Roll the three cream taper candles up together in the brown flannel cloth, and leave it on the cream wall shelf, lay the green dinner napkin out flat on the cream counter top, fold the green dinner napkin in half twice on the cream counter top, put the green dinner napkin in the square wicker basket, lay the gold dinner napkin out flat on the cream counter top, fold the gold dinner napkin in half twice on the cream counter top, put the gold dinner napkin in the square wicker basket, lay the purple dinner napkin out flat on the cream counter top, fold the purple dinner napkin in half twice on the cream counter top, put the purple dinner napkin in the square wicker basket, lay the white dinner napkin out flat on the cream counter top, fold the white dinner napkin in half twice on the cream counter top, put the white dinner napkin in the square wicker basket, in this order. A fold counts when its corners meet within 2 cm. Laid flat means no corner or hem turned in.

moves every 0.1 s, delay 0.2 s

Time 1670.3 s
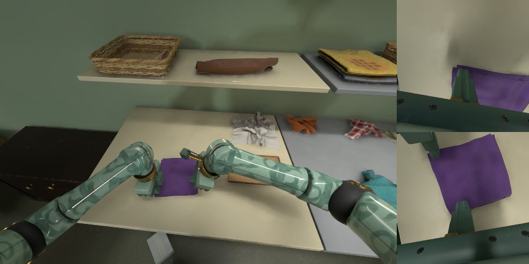C546 R492636320461591518512486598000e579591281 L457648313507600499511500599000e399606267 E506546

hold
hold
L501501500
L501502501
L501501501
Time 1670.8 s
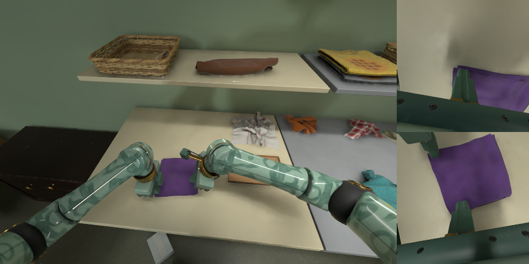C546 R492637320461591518512486598000e579591281 L457649313507600499511500599000e400606266 E506546

hold
hold
L499500498
L499500497
L499500496
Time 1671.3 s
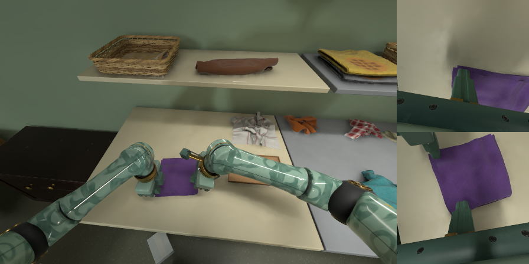C546 R492637320461591518512486598000e579591281 L457649313507600499511500599000e400607267 E506546

L499500496
L499499496
hold
L500500498
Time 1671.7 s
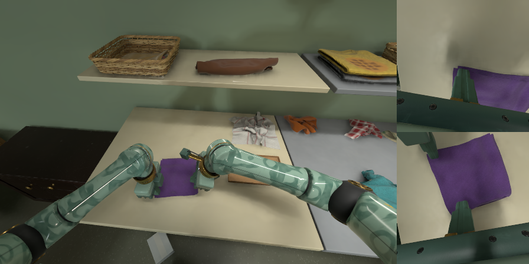C546 R492637320461591518512486598000e579591281 L457649312507600499511500599000e399607266 E506546

hold
hold
hold
hold
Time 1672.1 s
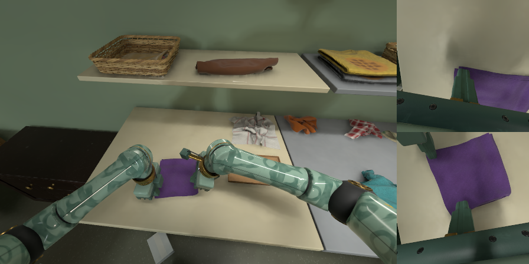C546 R492637320461591518512486598000e579591281 L457649311507600499511500599000e399607265 E506546

L500500500
L500501500
L500501500
L500501500
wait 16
L500498500
L500495500
L500491500
L500488500
L500487500
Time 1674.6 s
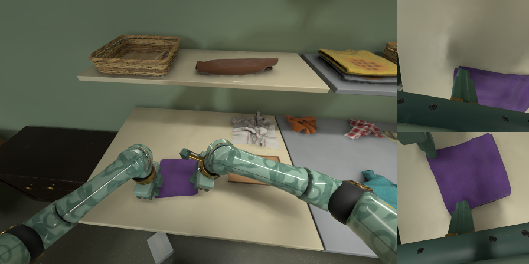C546 R492637320461591518512486598000e579591281 L457648311507600499511500599000e399606266 E506546

L500488500
L501491502502500499500
L502494505503500497500
L502495507504500496500
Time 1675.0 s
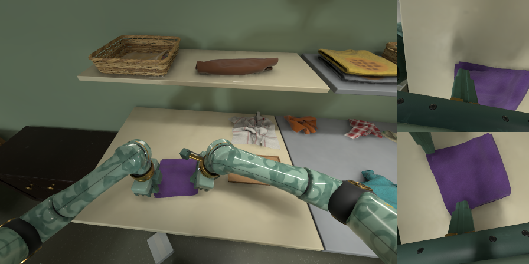C546 R492637320461591518512486598000e579591281 L457643311507600499511500599000e397604269 E506546

L503495508505500496500e502505494
L503495509505500495500e503505493
L503496509505501495500
L502497507505501496500
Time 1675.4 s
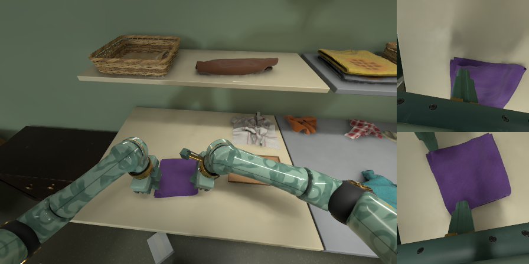C546 R492636320461591518512486598000e579591281 L458641314512599505511494599000e397605267 E506546

L501498505504500497500
hold
L500499501
L500499500
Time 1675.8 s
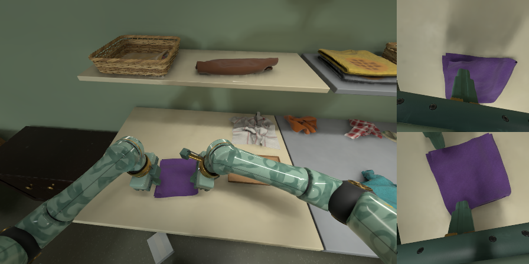C546 R492637320461591518512486598000e579591281 L459640317518598511512487598000e398606265 E506546

hold
hold
hold
L500500499
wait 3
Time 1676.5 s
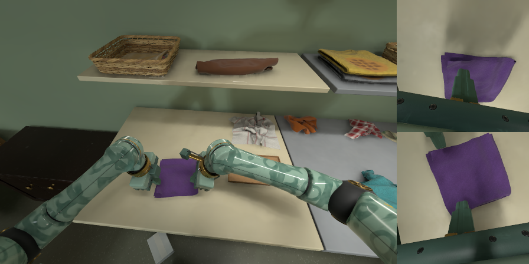C546 R492637320461591518512486598000e579591281 L459640318519598511511486598000e398606265 E506546

R499500499501500500500 L499499501499500501500
R497500499502500500500 L497499504498500502500
R495499498503500500500 L494498508497500502500
R494499497503500500500 L492498510496500502500
R493500497503500500500 L492498511496500503500
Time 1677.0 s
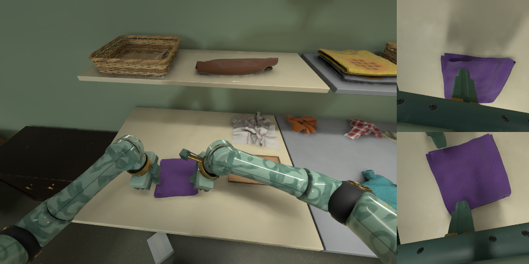C546 R491637320461590519512484598000e578591281 L458639318517598510512488599000e398605266 E506546

R492500497504500500500 L494498512496500503500
R490500497504499500500 L495500512496501503500
R488500497505497500500 L496502513496503504500
R486501497506496500500 L497503514496504504500
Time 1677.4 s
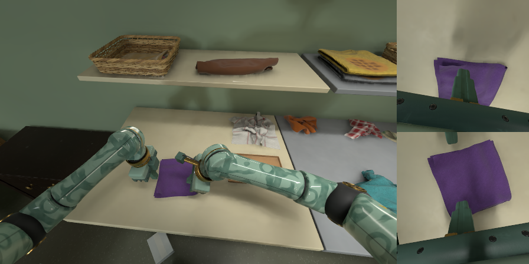C546 R488637318462589523512480597000e576592280 L455639323513599504512494599000e398603272 E506546

R484502497506496500500 L497505516495505504500e513498516
R481502498506497500500 L497507517495505504500e515498516
R480502498506497501500 L497507517495505504500e516496516
R480502498506496501500 L497507516496504504500
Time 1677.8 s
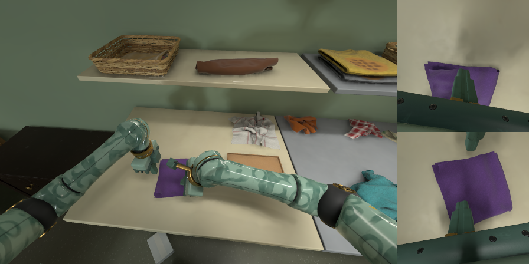C546 R482637317460587528507472596000e572594280 L453640330508600497517502598000e402601279 E506546

R480503497506496500500 L498507515496504504500
R481503498506496500500 L498507514496504504500
R481502498506496501500 L498506512497504504500
R484502498506497501500 L498504508497503503500
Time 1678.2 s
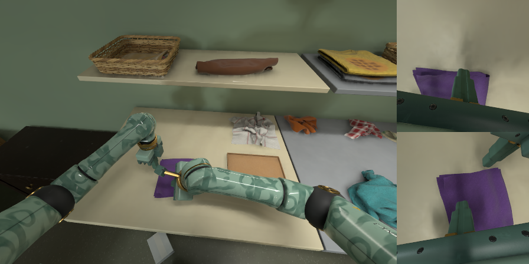C546 R473639317459585534502464593000e565596280 L452644337501599489524511597000e409599286 E506546

R487501498505497501500 L499502504498503503500
R490501499504497500500 L500500502499502502500
R494501499504498500500
R497500499
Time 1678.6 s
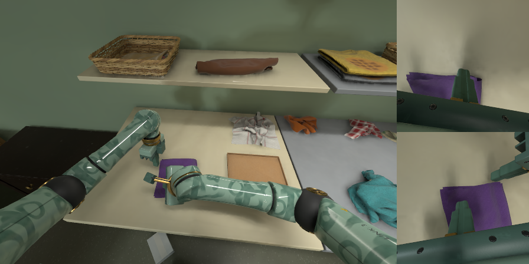C546 R466640316456581538497456590000e560597279 L451646341495599484528517594000e414597290 E506546

hold
hold
R499501500 L500501500
R498502501 L500503500
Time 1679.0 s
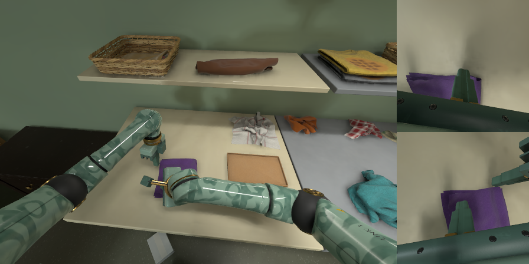C546 R464640316455580540495453588000e559598279 L451646341495598483528518594000e415597290 E506546

R497504502 L501504499
R496505502 L501505499
R497506501 L501506499
R498506501 L501506499
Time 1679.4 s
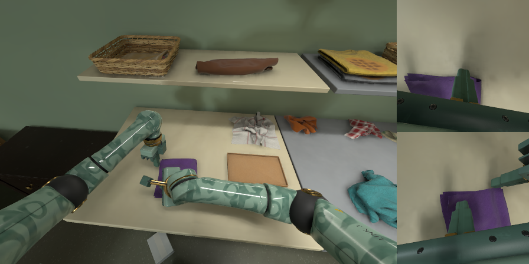C546 R463642317455580540495453588000e558598279 L452648341495598483528517594000e415597290 E506546

R499506501 L501504500
R500505500 L500503500
R500506500 L500504499
R500506500
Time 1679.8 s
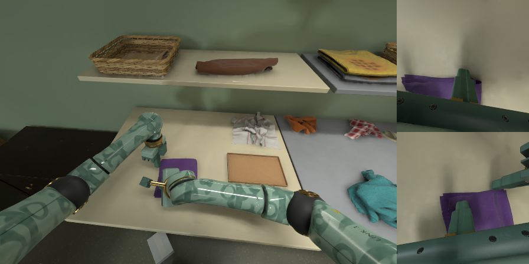C546 R463644318455580540495453588000e557598279 L452649341495598483528517594000e416598290 E506546

R500505500
R500504500
R500504500
R500503500
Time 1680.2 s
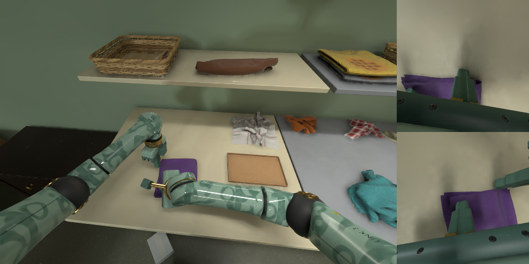C546 R463647318455580540495453588000e557599278 L452649341495599484528517594000e416598290 E506546

hold
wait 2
R499501499
hold
R498501498
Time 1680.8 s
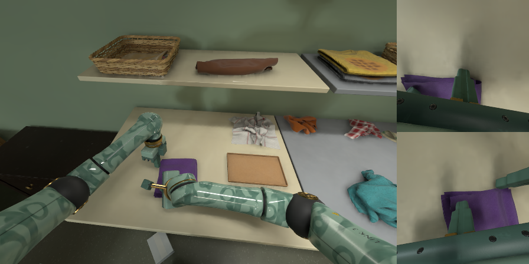C546 R463647318455580540495453588000e557599278 L452649341495599484528517594000e416598290 E506546

R498501497
R497501496
R497501496
R498501497
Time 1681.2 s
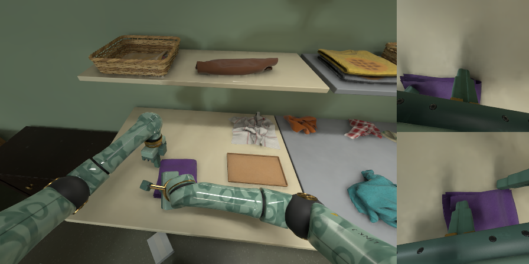C546 R462647317455580540495453588000e556600278 L452649341495599484528517594000e416598290 E506546

R499501498
R499501498
hold
hold
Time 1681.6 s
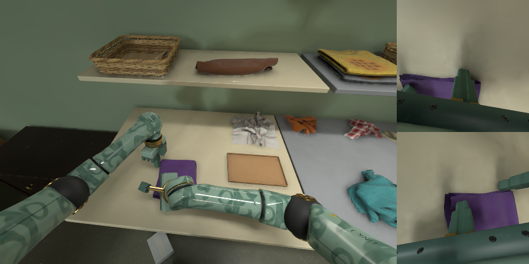C546 R461647316455580541495453588000e556600277 L452649341495599484528517594000e416598290 E506546

hold
R500498500 L500502499
R500494500 L500500499
R501488500 L500497500
R502485499 L500494500
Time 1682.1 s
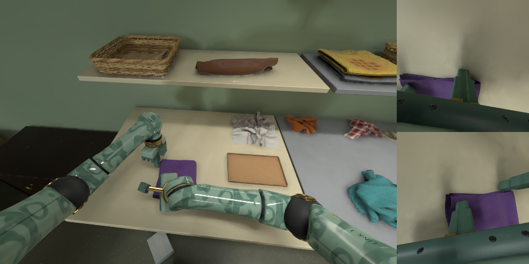C546 R461647315455580540495453588000e555600277 L452649341495599484528517594000e416598290 E506546

R502485499 L500491499
R502486500 L499491499
R506489501498501499500 L499491498501499498500
R510492501497502499500 L501491495503498497500
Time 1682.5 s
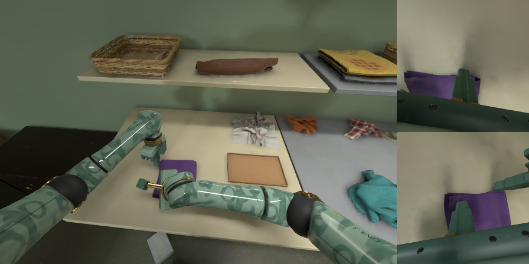C546 R462641315455580540495453588000e556599278 L452647341495598484528517594000e415597290 E506546

R517494502495503499500 L501491491504497496500
R523495504494504498500 L501490487505496495500
R525496505494505498500 L502490485505496494500e484508483
R526497505493505498500 L502492484505496494500
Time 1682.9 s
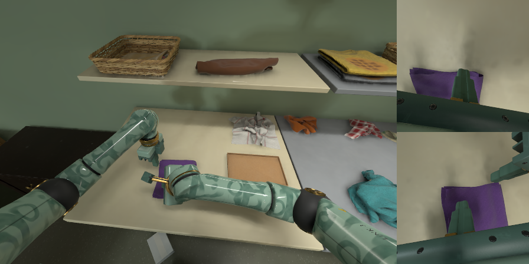C546 R468637316458583537498458591000e560597279 L452643338500599488526511596000e410597288 E506546

R525497505493504498500 L502495484505497495500
R522498505494504498500 L502496485505497496500
R518501504495504498500 L503498486504497496500
R515502504495503498500 L504500486503497497500
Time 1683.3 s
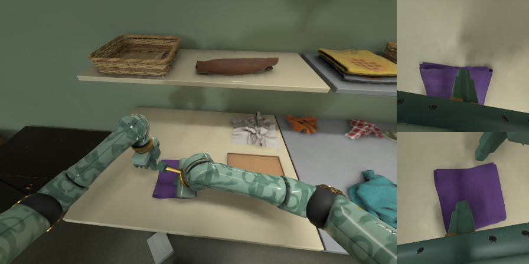C546 R478636318462587532503467594000e567595280 L453639331508600497521501598000e403600280 E506546

R513503505496502499500 L504500486504497498500
R513504505496502499500 L506500485504498499500
R513504504496502499500 L507501484503498499500
R512504505496502499500 L507501485503498498500
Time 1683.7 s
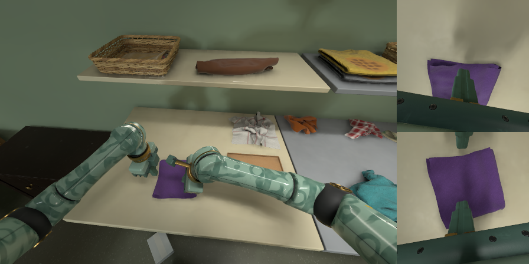C546 R485637320465590527507474596000e571594281 L454639325513599504517494598000e400602274 E506546

R510504505496502499500 L506500487504497498500e500507485
R508504503496502499500 L505500489503498499500
R507503502497502500500 L504500491502498499500
R504502501498502500500 L503500495502498499500
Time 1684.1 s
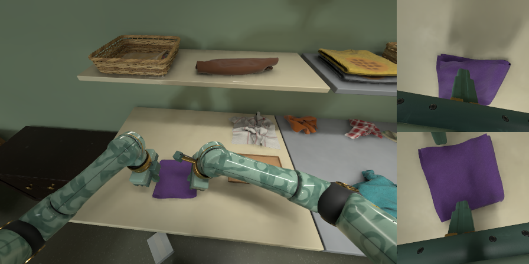C546 R490639322467592523510480597000e574593281 L457639319515598509513489598000e398605268 E506546

L502500498
hold
hold
R499502499 L500503500501500502500
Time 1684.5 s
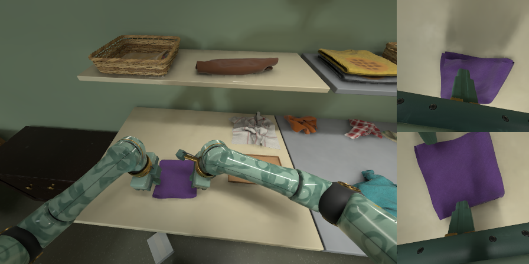C546 R491639322468592521512482598000e574592281 L458640318515598512511486598000e398606265 E506546

R498505497 L500506501502500504500
R496508495 L501510502502499506500
R495509495 L502512502503499507500
R496509496 L502512502503499507500
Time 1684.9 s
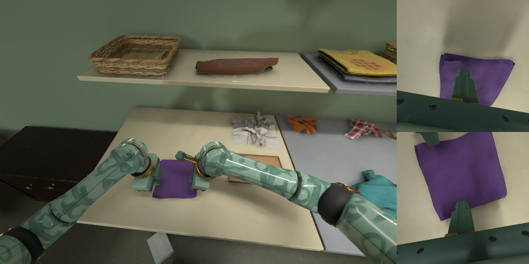C546 R491641322468592521512482598000e574593281 L458641318511598514511485598000e399607265 E506546

R497509497 L501511502502499506500
R498508498 L500509501
R499507499 L500507500
R500506500 L500505499
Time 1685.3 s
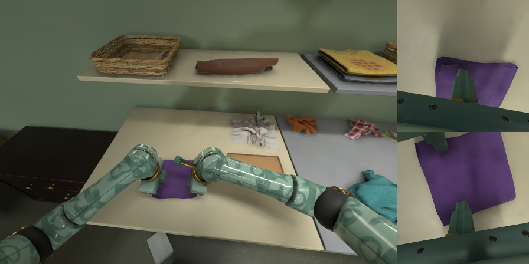C546 R489645320468592521512482598000e572595279 L459647319502599517511483598000e403608266 E506546

R500505500 L500504499
R500503499499500500500 L500503500
R500502499 L500503500
hold
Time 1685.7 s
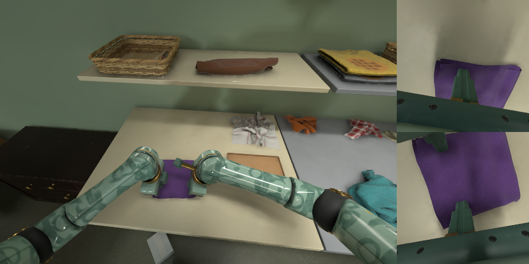C546 R489648320468592521512482598000e572596278 L459649319502599517512483598000e403609265 E506546

R500502500
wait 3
R500502499 L500502499
R500502498 L499502498
R499502495499500500500 L498502496499500500500
R498502493 L498502494
R498502492499500500500 L497503492499500500500
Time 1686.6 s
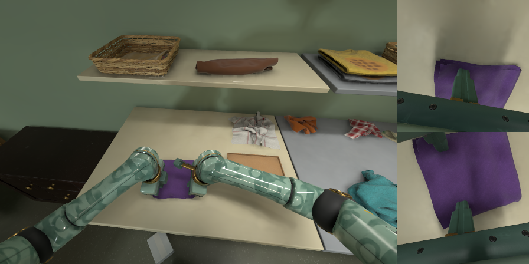C546 R489648320468592520512483598000e571596278 L459649319502598517512483598000e403609265 E506546

R497502490498500500500 L497503491498500500500
R497502489 L496503490
R496502488 L496503490498500500500e498502492
R496502487498500500500 L496503488
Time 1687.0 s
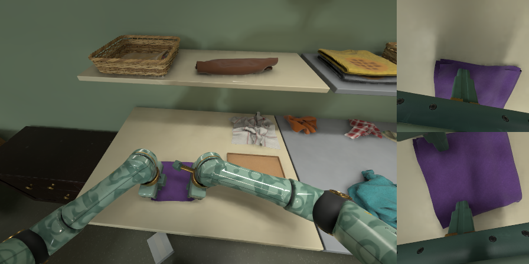C546 R488648317467593519512484598000e571597278 L458649316502599516512484598000e402609264 E506546

R496502487 L496503487498500500500
R496502487498500500500 L495503488498500501500
R495502486 L495503487498500501500
R495502485498500500500 L496503486498500500500
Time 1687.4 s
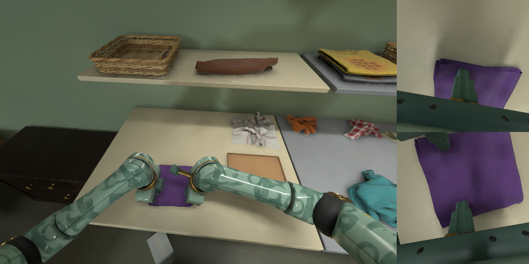C546 R486648312467593517512486598000e571598277 L456649312502599514512486598000e400609261 E506546

R496502485 L496503487497500500500
R496502486498499500500 L495503487
R496502486 L495503487498500500500
R496502486498500500500 L496503488498500500500
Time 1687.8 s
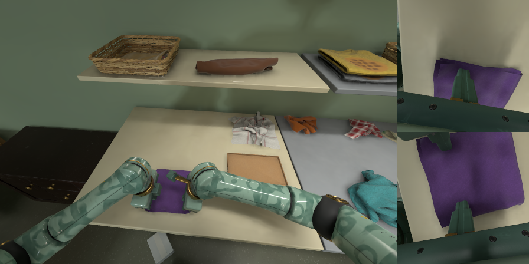C546 R484648307467593515512488599000e571599276 L454649307501599512512488599000e397608258 E506546

R496502487 L496503489498500500500
R496502489498500500500 L496503489498500500500
R497502490 L496503490498500500500
R497502491 L497503492
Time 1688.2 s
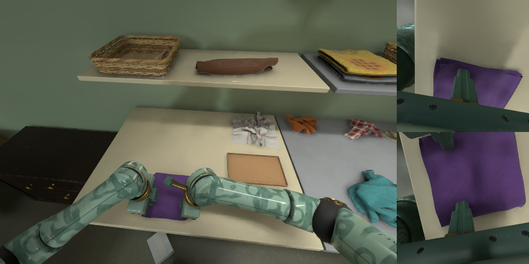C546 R482648301467593513512490599000e570600275 L453649303501599510512490599000e395607256 E506546

R498502493499500500500 L498503493498500500500
R499502495498500500500 L498503494
R499502496
L499503497
